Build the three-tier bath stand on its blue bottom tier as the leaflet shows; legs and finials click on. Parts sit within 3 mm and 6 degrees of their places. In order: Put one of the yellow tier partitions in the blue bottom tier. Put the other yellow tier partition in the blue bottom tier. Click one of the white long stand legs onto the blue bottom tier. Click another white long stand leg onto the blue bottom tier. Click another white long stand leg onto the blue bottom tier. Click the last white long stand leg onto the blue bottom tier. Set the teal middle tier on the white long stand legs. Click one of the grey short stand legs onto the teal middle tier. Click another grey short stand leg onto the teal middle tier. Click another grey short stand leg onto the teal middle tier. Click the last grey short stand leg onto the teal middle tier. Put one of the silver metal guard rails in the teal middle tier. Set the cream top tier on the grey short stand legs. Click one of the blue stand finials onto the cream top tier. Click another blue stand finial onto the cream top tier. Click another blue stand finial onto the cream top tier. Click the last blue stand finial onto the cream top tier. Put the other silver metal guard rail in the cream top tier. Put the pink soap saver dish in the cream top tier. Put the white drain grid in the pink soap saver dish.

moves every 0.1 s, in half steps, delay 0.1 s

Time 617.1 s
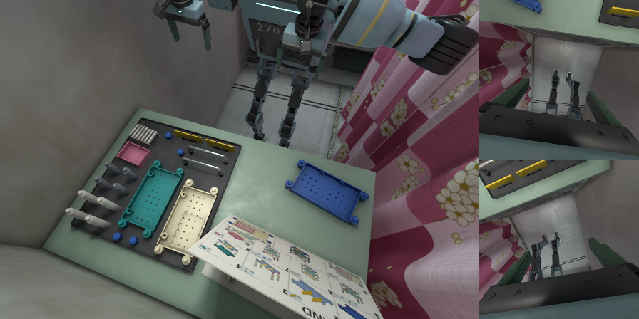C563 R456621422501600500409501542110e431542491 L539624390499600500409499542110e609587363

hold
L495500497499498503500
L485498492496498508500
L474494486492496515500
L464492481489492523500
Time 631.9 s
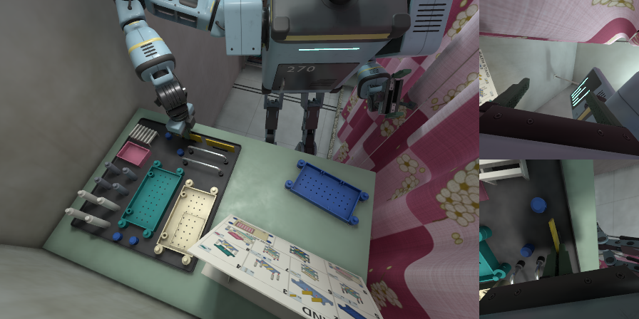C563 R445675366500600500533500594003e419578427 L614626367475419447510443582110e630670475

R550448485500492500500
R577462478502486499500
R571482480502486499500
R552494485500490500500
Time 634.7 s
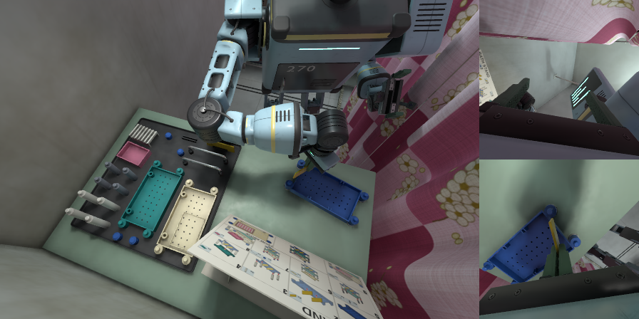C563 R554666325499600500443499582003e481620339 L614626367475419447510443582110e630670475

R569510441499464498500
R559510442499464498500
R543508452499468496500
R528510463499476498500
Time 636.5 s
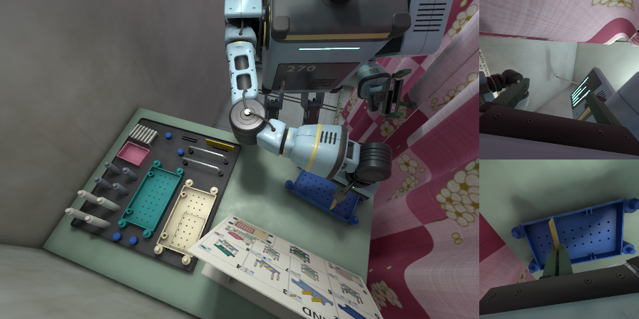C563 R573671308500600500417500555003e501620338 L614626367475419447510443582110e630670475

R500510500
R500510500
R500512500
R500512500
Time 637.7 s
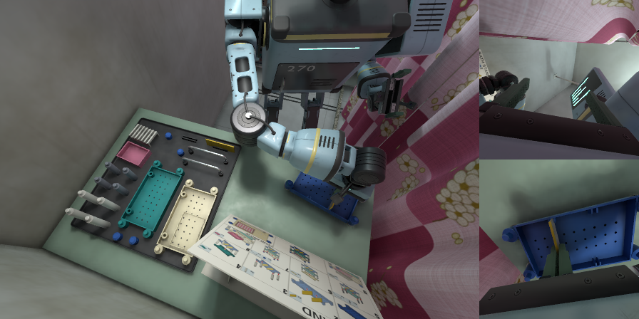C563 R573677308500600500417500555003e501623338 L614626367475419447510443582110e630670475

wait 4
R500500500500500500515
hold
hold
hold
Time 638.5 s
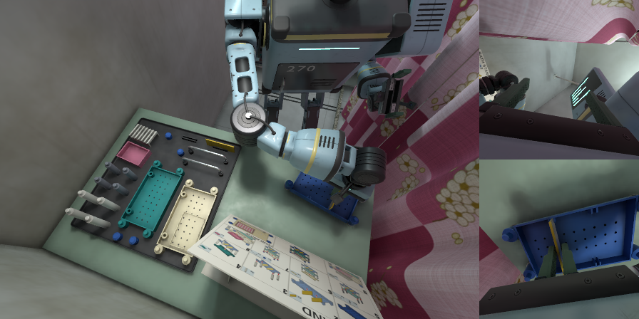C563 R573677308500600500417500555018e501622338 L614626367475419447510443582110e630670475

R498498501
R498490501
R500480500
R496464501
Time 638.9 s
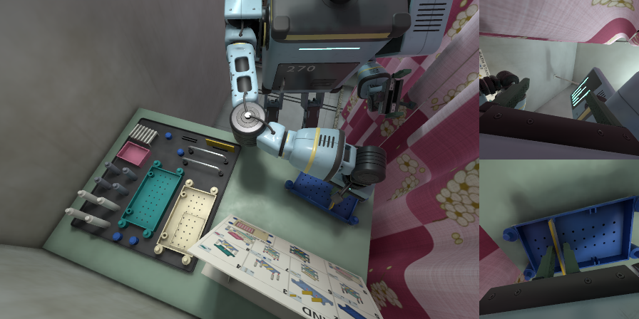C563 R573675308500600500417500555018e501621338 L614626367475419447510443582110e630670475

R485454507502506499500
R456462521502518499500
R428480537500528500500
R412494545500534500500
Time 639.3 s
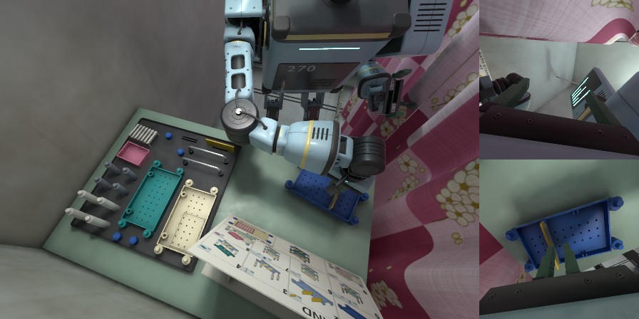C563 R564667313500600500424500565018e490619338 L614626367475419447510443582110e630670475

R408500546502536499500
R410502545502536499500
R410504545500536500500
R410504547503536501500
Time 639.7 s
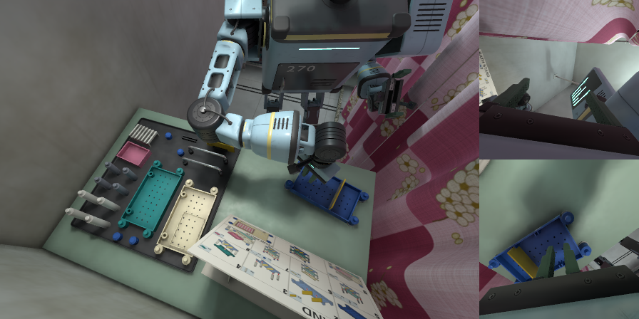C563 R544667322501600499444501583018e469621343 L614626367475419447510443582110e630670475

R410504545503536501500
R410502545503536501500
R410502545502536499500
R410502545500534500500
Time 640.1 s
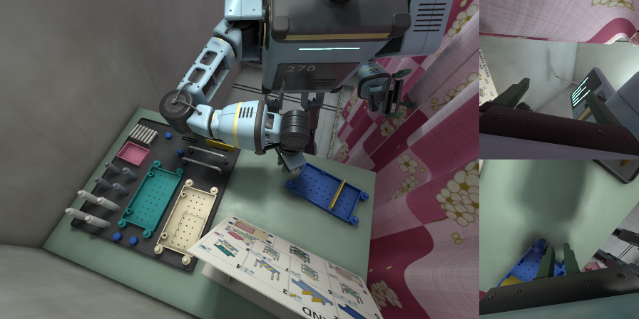C563 R524668332501600500468500595018e450622353 L614626367475419447510443582110e630670475

R410502545501534502500
R410502545503536501500
R410502545502536499500
R412502545500534500500
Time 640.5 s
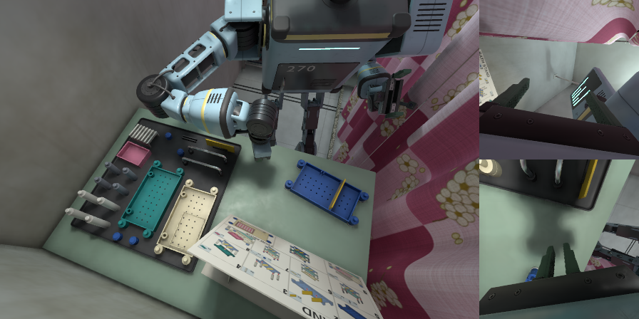C563 R505668341501600500494500600018e432621369 L614626367475419447510443582110e630670475

R412502545501534502500
R409502543503536501500
R413502542502534499500
R426504536500528500500
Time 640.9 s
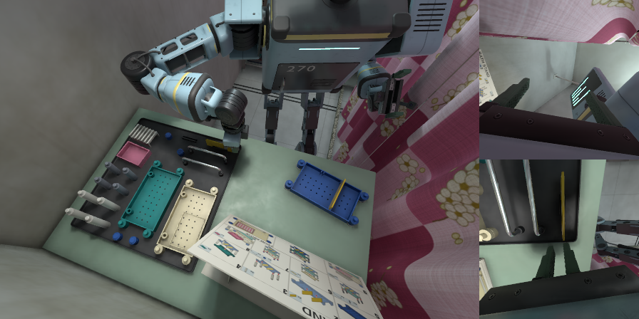C563 R485669350501600500520500598018e419617391 L614626367475419447510443582110e630670475

R444504527501522502500
R462506519501516502500
R477508512500510500500
R487506506
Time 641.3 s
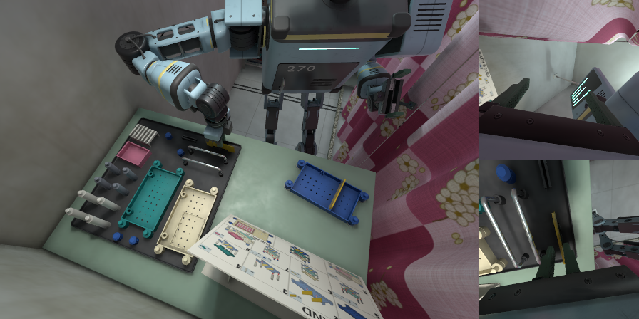C563 R476670355500600500532500595018e415614403 L614626367475419447510443582110e630670475

hold
hold
hold
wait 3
R499510503500502500500
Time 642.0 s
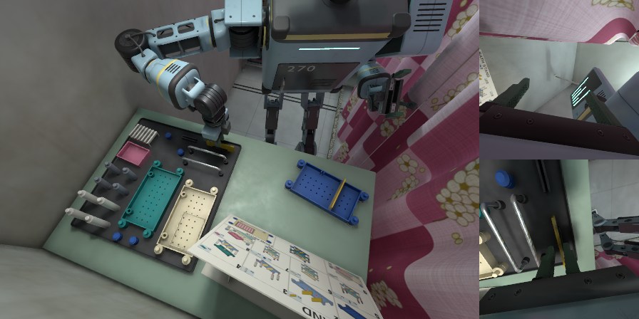C563 R476671355500600500532500595018e415613404 L614626367475419447510443582110e630670475

R497520505
R496530506
R499536503
R500530500
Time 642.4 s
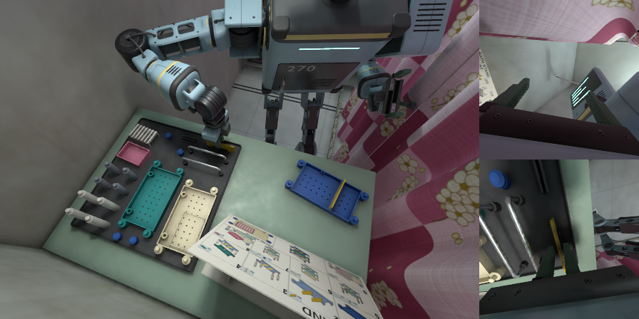C563 R475676356500600500533500594018e415615405 L614626367475419447510443582110e630670475

R500520500
R500510500
R500504500501500502500
hold
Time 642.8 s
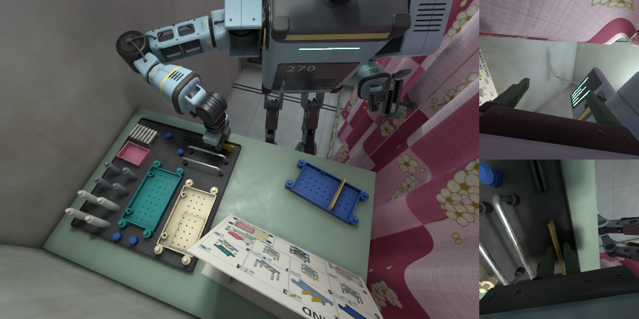C563 R475679356500600500533500594018e415615404 L614626367475419447510443582110e630670475

hold
R500500500500500500482
hold
hold
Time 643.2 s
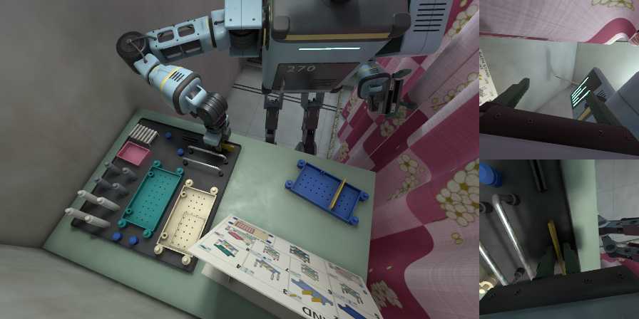C563 R475679356500600500533500594005e415616404 L614626367475419447510443582110e630670475

hold
hold
hold
R502486499
R506472498500498500500
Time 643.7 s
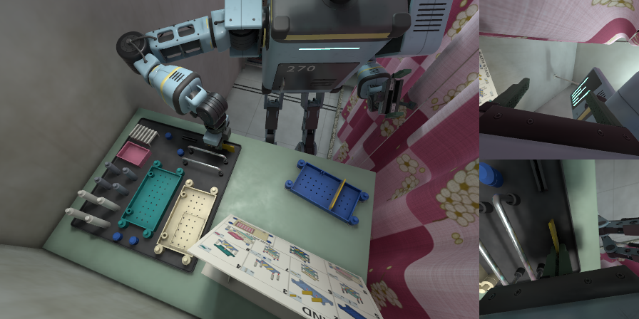C563 R475678356500600500533500594003e415615404 L614626367475419447510443582110e630670475

R520464491500492500500
R538464481500482500500e511500452
R558474472500472500500
R573486465500466500500
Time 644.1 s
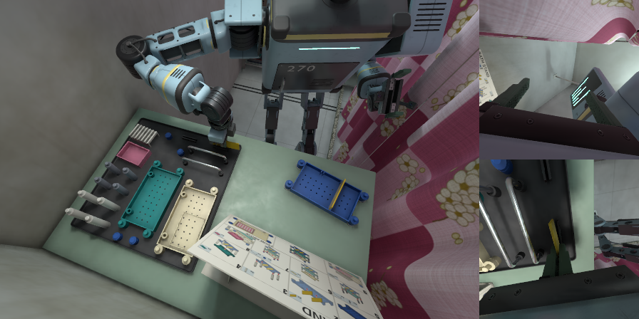C563 R483671352500600500521500598003e418616394 L614626368475419447510443582110e630669475

R580490462502464499500
R581490460499464498500
R582490462499462498500
R582490462500462500500
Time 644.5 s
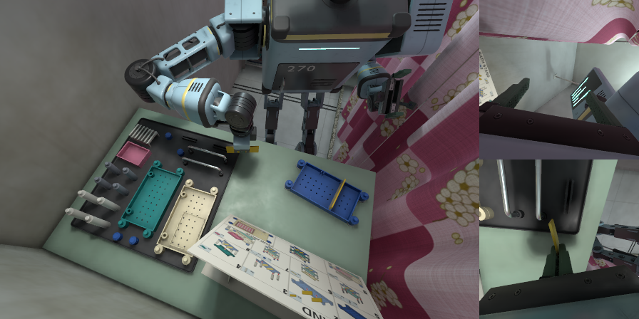C563 R500669344500600501493499600003e429621373 L614626367475419447510443582110e630669475

R580490462500464500500e566504421
R582490462497464499500e569500428
R580490462497462499500e571498434
R580490462500462500500e574498439
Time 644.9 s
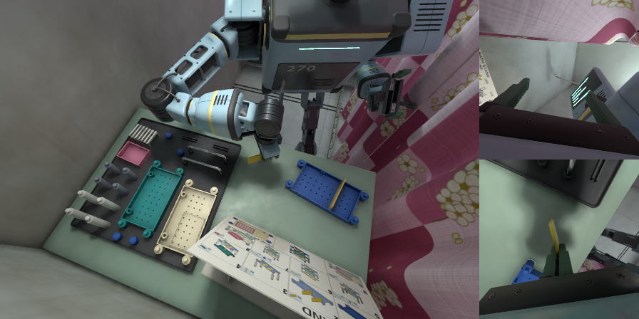C563 R518667336500600500466500594003e444621357 L614626367475419447510443582110e630669475

R580492462500464500500e576496445
R582492462499464498500
R580496462499462498500
R580498460497462499500
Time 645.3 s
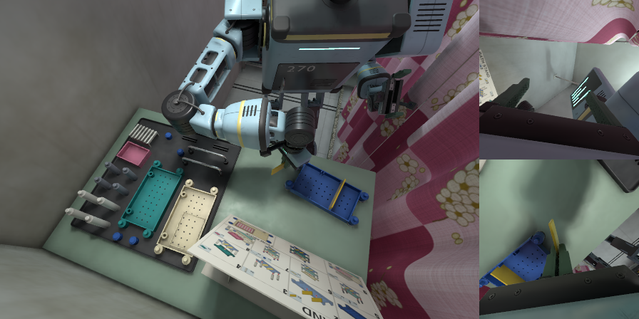C563 R536665328500600501441499581003e461620346 L614626367475419447510443582110e630670475

R580504460498464501500
R578510463500464500500
R568514469499468498500
R553516476499476498500
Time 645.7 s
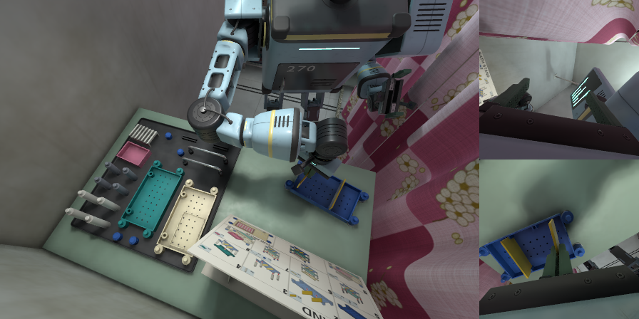C563 R552667320500600501422500562003e477620340 L614626367475419447510443582110e630670475

R535518484497484499500
R521516489498490501500
R511510494500494500500
hold
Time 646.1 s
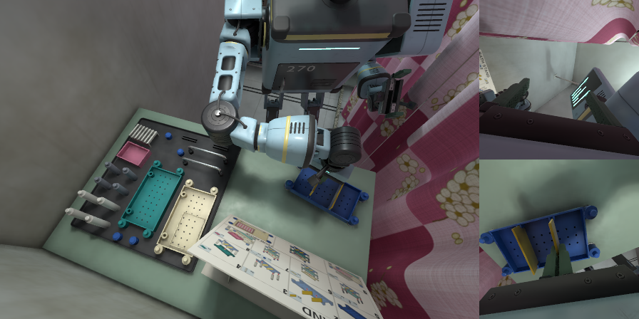C563 R558670318500600500417500555003e483621339 L614626367475419447510443582110e630670475

hold
R500500500
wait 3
R500502500
R499506498
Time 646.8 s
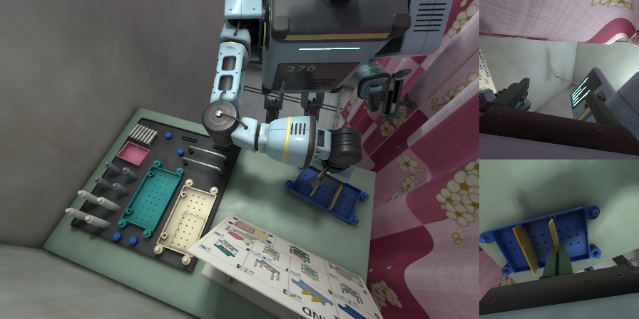C563 R558670318500600500416500555003e483621339 L614626367475419447510443582110e630670475

R499510498
R500510500
R500510500
R500512500
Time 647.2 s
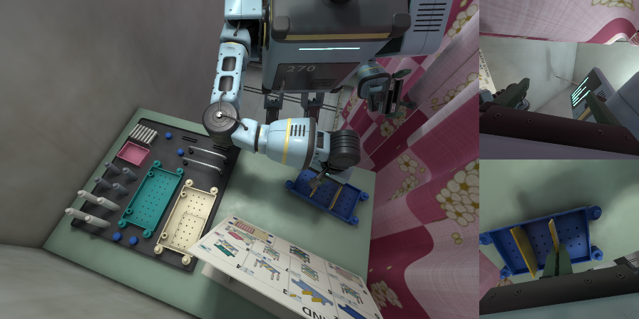C563 R558672318500600500416500555003e483623339 L614626367475419447510443582110e630670475

R500512500
R500512500
R500500500
hold
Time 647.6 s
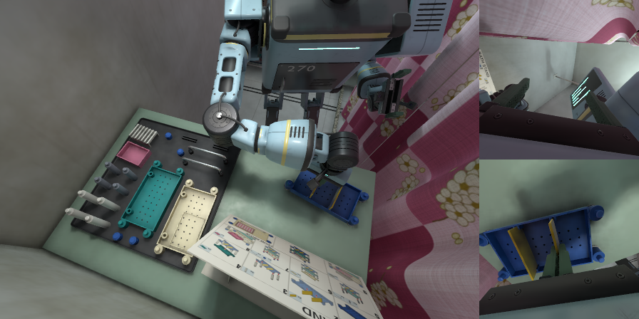C563 R558674318501600501417500555003e483623339 L614626368475419447510443582110e630670475

hold
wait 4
R499504498
R499510498
R499514498
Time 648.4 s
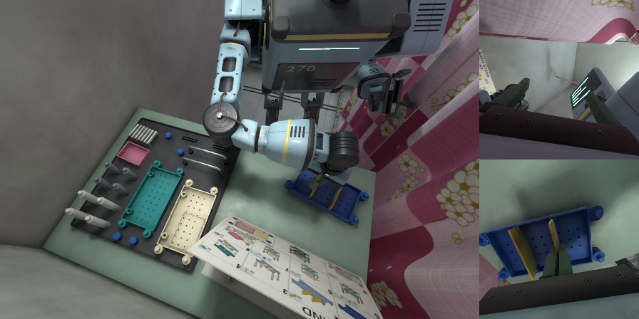C563 R558674318501600501416500555003e483623339 L614626368475419447510443582110e630670475

R500500500
hold
hold
hold
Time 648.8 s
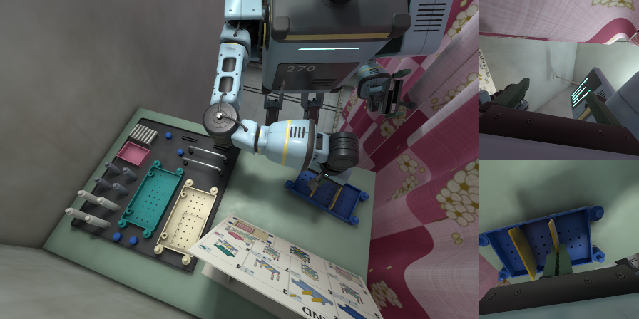C563 R558674318500600500417500555003e483623339 L614626367475419447510443582110e630670475

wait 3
R500506500
R500510500
R497516499
R500500500
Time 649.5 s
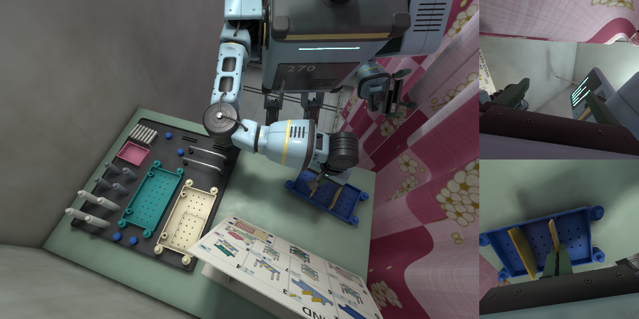C563 R558674318501600501416500555003e483624339 L614626368475419447510443582110e630670475

R500498500
hold
hold
hold
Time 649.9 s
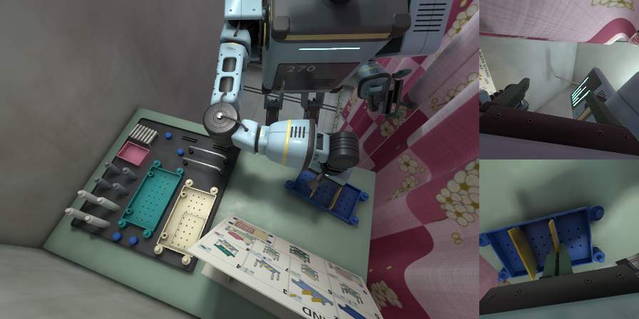C563 R558674318500600500417500555003e484623339 L614626368475419447510443582110e630670475

hold
R500486500
R499474498
R499478498
hold
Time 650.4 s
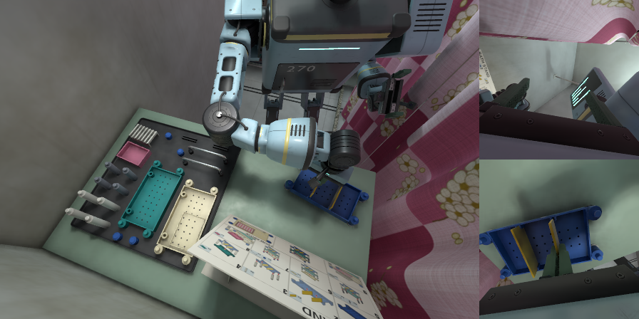C563 R558670317500600500416500555003e483621339 L614626367475419447510443582110e630670475

hold
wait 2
R500502500
R500506500499500498500
R500510500
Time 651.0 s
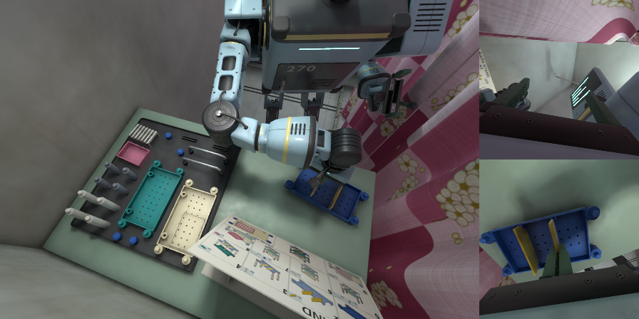C563 R558670317500600500416500555003e483622339 L614626367475419447510443582110e630670475

R500512500
R500512500
R500512500
R498510501
